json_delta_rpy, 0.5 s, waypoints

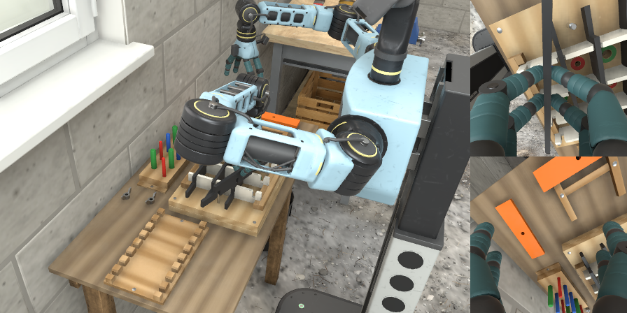R 483 -341 140, 0 0 -100, -87 50 0, 112, tips 19 -66 131, 19 66 131, -19 66 131, -19 -66 131. L 331 55 104, 0 1 -100, 94 -35 0, 2, tips 18 8 130, 19 -10 131, -19 -10 131, -19 8 131. Base. Camera 38 969 836, 27 -76 -59, -93 -36 4

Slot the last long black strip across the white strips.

{"right": {"position": {"x": 0.0, "y": 0.2, "z": 0.0}, "rotation": {"roll": -0.1, "pitch": -0.1, "yaw": -0.5}, "thumb": {"thumb_x": 0.0, "thumb_y": 0.1, "thumb_z": 0.0}, "index": {"index_x": 0.0, "index_y": -0.1, "index_z": 0.0}, "middle": {"middle_x": 0.0, "middle_y": -0.1, "middle_z": 0.0}, "ring": {"ring_x": 0.0, "ring_y": 0.1, "ring_z": 0.0}}, "left": {"position": {"x": -34.0, "y": -94.7, "z": -16.0}, "rotation": {"roll": -0.5, "pitch": 0.4, "yaw": 19.3}, "grip": 0.00, "thumb": {"thumb_x": 0.0, "thumb_y": -13.0, "thumb_z": -6.0}, "index": {"index_x": 0.0, "index_y": 22.1, "index_z": -12.4}, "middle": {"middle_x": 0.0, "middle_y": 24.0, "middle_z": -13.4}, "ring": {"ring_x": 0.0, "ring_y": -21.0, "ring_z": -11.0}}}
